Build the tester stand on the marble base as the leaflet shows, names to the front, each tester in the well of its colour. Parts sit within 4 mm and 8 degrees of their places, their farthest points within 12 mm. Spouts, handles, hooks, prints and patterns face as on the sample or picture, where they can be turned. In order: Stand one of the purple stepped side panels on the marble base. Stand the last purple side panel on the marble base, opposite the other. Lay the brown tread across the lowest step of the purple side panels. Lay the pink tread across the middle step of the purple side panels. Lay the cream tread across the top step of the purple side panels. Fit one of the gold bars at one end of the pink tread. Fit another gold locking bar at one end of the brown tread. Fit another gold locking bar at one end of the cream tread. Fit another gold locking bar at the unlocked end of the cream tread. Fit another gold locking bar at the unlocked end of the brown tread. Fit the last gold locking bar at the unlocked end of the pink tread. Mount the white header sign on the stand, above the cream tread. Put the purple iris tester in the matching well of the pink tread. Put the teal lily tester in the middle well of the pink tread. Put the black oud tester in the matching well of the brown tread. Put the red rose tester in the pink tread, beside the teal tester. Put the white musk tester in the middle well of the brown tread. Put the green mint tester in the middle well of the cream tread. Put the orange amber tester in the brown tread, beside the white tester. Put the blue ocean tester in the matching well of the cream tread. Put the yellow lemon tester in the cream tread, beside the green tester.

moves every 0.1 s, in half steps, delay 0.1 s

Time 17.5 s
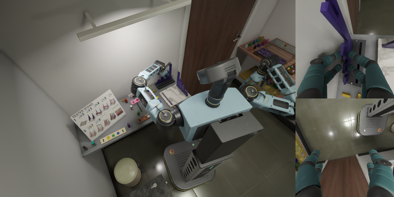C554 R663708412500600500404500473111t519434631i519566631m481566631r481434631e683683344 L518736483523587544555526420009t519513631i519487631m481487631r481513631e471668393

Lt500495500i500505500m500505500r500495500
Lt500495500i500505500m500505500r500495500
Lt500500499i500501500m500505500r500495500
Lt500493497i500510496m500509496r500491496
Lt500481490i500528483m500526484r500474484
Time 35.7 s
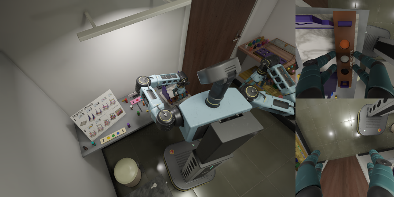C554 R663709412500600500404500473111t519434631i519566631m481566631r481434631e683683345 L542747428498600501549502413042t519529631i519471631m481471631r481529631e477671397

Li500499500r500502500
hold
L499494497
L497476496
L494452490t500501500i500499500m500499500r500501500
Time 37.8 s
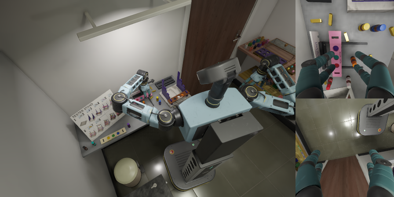C554 R663708412500600500404500473111t519434631i519566631m481566631r481434631e683683345 L472741434500600500547500412047t519532631i519468631m481468631r481532631e445669365

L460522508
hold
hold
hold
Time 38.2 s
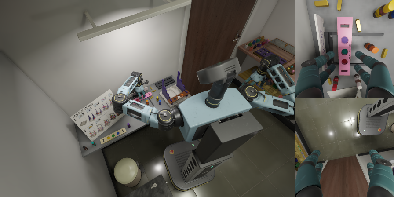C554 R663708412500600500404500473111t519434631i519566631m481566631r481434631e683683345 L462746437500600500547500412047t519532631i519468631m481468631r481532631e445671365

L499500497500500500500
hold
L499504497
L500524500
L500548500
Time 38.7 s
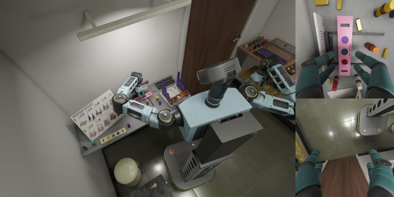C554 R663708412500600500404500473111t519434631i519566631m481566631r481434631e683683345 L462747437500600500547500412047t519532631i519468631m481468631r481532631e445672365

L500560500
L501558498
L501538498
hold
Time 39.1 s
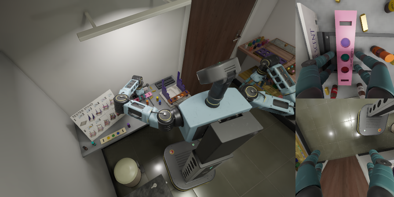C554 R663708412500600500404500473111t519434631i519566631m481566631r481434631e683683345 L462757437500600500547500412047t519532631i519468631m481468631r481532631e446676367

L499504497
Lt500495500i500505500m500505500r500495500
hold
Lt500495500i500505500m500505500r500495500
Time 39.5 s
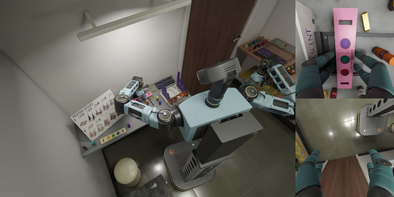C554 R663708412500600500404500473111t519434631i519566631m481566631r481434631e683683345 L462758437500600500547500412041t519528631i519471631m481471631r481529631e446676367

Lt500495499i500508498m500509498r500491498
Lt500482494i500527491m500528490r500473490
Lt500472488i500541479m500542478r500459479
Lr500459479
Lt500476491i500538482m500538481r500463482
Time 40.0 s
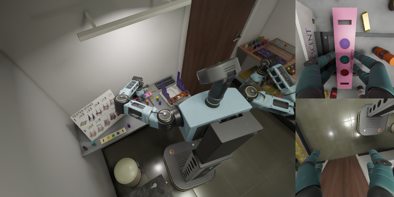C554 R663708412500600500404500473111t519434631i519566631m481566631r481434631e683683345 L462758437500600500547500412035t519525630i519474631m481474631r481525630e446676367

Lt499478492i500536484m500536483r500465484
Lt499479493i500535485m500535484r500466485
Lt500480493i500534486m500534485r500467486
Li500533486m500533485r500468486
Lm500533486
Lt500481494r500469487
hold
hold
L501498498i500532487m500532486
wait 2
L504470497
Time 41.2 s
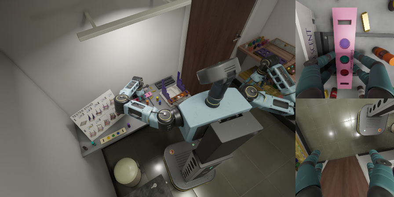C554 R663708412500600500404500473111t519434631i519566631m481566631r481434631e683683345 L462758437500600500547500412035t519525630i519474631m481474631r481525630e446676367

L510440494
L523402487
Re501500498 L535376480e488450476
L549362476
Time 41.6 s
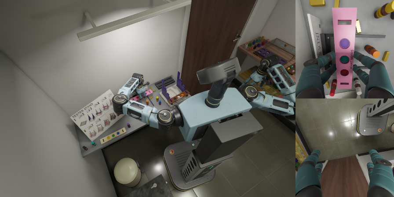C554 R663708412500600500404500473111t519434631i519566631m481566631r481434631e683683345 L465746436500600501547501412035t519525630i519474631m481474631r481525630e445673365

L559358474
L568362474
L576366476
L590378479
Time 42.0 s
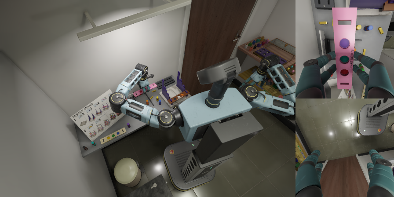C554 R663708412500600500404500474111t519434631i519566631m481566631r481434631e683683345 L477718431499600501547501412035t519525630i519474631m481474631r481525630e444662362

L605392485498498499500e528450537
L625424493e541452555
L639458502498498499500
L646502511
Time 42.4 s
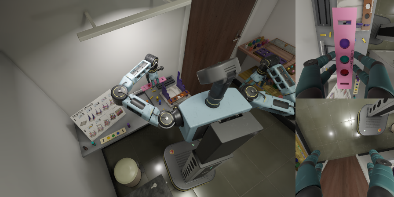C554 R663708412500600500404500474111t519434631i519566631m481566631r481434631e683683345 L498704430499600501548501412035t519525630i519474631m481474631r481525630e450654371

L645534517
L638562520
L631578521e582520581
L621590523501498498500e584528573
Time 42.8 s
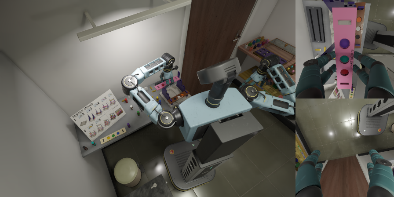C554 R663708412500600500404500473111t519434631i519566631m481566631r481434631e683683345 L523713434499600500548500412035t519525630i519474631m481474631r481525630e464655386

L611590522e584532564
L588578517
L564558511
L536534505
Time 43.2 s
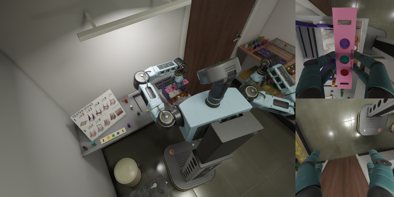C554 R663709413500600500404500473111t519434631i519566631m481566631r481434631e683682344 L540727437499600499549500413035t519525630i519474631m481474631r481525630e477660396

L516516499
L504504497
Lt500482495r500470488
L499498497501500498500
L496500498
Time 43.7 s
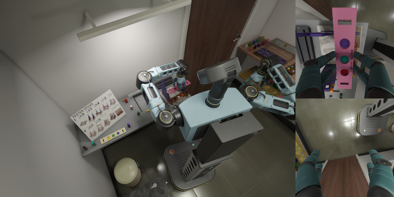C554 R663708412500600500404500474111t519434631i519566631m481566631r481434631e683683344 L542729438499600500549500413035t519525630i519474631m481474631r481525630e479661397

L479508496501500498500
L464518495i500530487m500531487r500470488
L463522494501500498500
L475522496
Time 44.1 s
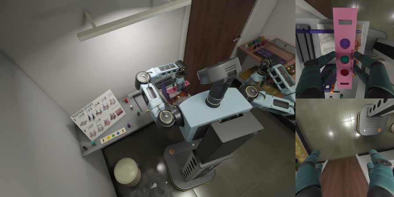C554 R663709412499600500404499474111t519434631i519566631m481566631r481434631e683683344 L539731438500600500549500413035t519526630i519474631m481474631r481526631e475662395

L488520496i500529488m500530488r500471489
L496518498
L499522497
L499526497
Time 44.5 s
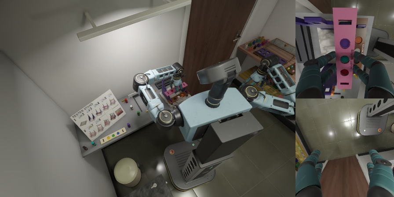C554 R663709412499600500404500473111t519434631i519566631m481566631r481434631e683682344 L537735437501600500549500413035t519526630i519474631m481474631r481526631e474664395

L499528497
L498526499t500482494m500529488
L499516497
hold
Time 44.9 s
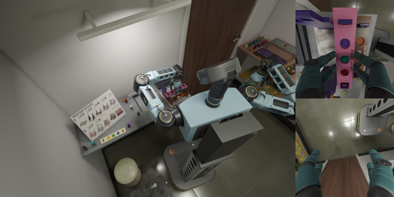C554 R663709412500600500404500473111t519434631i519566631m481566631r481434631e683682344 L537740437501600500549500413035t519526630i519474630m481474631r481526631e475666395

Li500530488m500530488r500470488
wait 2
L499500497
L499498497t500486496i500523492m500524492r500477492
Lt500495499i500508498m500508498r500492498
Lt500501500i500499500m500499500r500501500
Lt500503500i500497500m500497500r500503500
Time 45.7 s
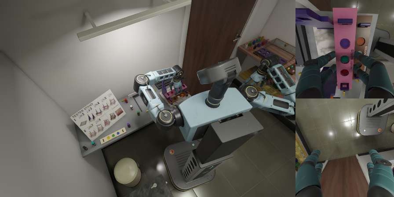C554 R663709412500600500404500473111t519434631i519566631m481566631r481434631e683682345 L537740437501600500549500413038t519527630i519473631m481473631r481527631e475666395

Lt500504500i500496500m500496500r500504500
hold
Lm500497500r500503500
Lt500502500i500498500
L497494496
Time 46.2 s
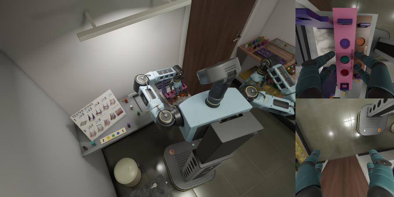C554 R663708412500600500404500473111t519434631i519566631m481566631r481434631e683682344 L537740437501600500549500413046t519531630i519469631m481469631r481531631e475666395

L497472496m500499500
L494448490500496500500
L477436466500482500500
L458438438500466500500
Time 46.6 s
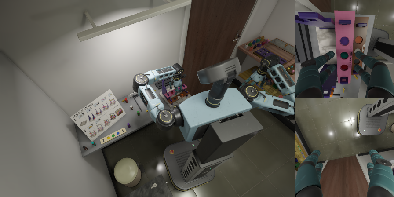C554 R663709412499600500404499473111t519434631i519566631m481566631r481434631e683682344 L535733435501600501552500415048t519532630i519468631m481468631r481532631e472663394

L428456413500444500500
L405474401500428500500e405474414
L385490401498414499500e398486393
L375500407497406501500e403498379
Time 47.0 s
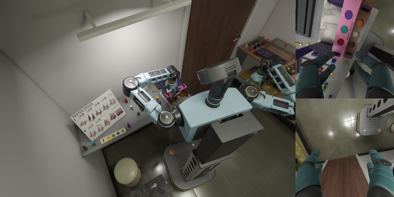C554 R663708412499600500404499473111t519434631i519566631m481566631r481434631e683683345 L520727420501600502581501442048t519532630i519468631m481468631r481532631e455658379

L367508417496402500500e410512365
L364512424496400500500
L362516428497400501500
L362520428497400501500
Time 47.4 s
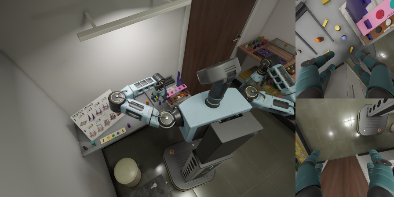C554 R663708412499600500404499473111t519434631i519566631m481566631r481434631e683683345 L499728407501600501600499492048t519532630i519468631m481468631r481532631e443660360

L363524429497402501500
L365524425497402501500
L366526423496404503500
L367528422496406503500
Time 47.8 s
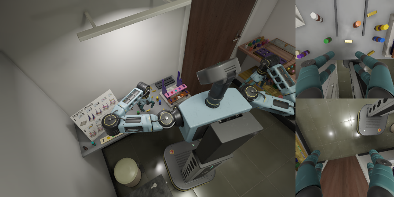C554 R663708412499600500404499473111t519434631i519566631m481566631r481434631e683683345 L472732393501600501582498557048t519532630i519468631m481468631r481532631e438671324

L368530420496408503500e538544375
L369530418499408502500
L370530416499410502500
L371532415499410502500
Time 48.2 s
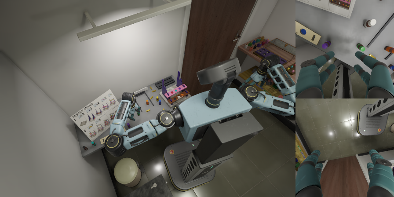C554 R663708412500600500404500473111t519434631i519566631m481566631r481434631e683683345 L448738379501600501539498592048t519532630i519468631m481468631r481532631e446678302

L372532413496412503500e541520438
L376532413496412503500e536520453
L382530416497418501500e528518467
L392530421497426501500e522512475
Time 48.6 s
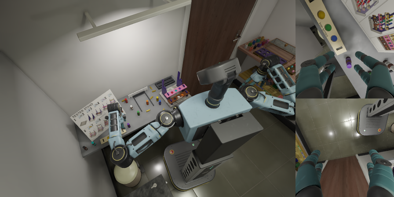C554 R663708412500600500404500473111t519434631i519566631m481566631r481434631e683682345 L426743364501600501486499599048t519532630i519468631m481468631r481532631e453682293

L414524435499440502500
L436518451498456504500
L463510472498474504500
hold
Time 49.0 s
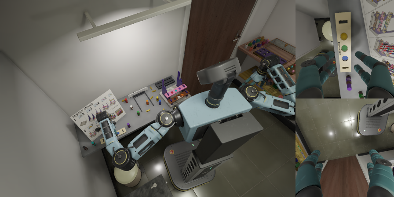C554 R663708412500600500404500473111t519434631i519566631m481566631r481434631e683682344 L413747354501600501457500590048t519532630i519468631m481468631r481532631e454682291

L496500498499496502500
hold
hold
L500500500
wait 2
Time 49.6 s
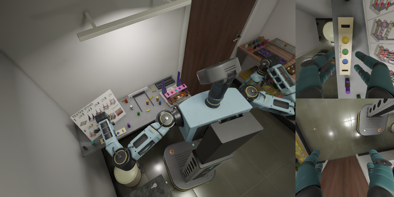C554 R663708412500600500404500473111t519434631i519566631m481566631r481434631e683682344 L413747354500600500455500589048t519532630i519468631m481468631r481532631e454682291

L499500502
hold
hold
L502500501
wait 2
L500524500
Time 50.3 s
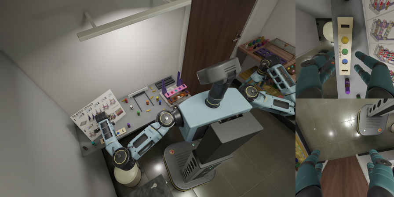C554 R663708412500600500404500473111t519434631i519566631m481566631r481434631e683682344 L413747355500600500455500589048t519532630i519468631m481468631r481532631e454682291

L502548501
L503562499e493504510
L501558498e493506510
L501540498e497508505
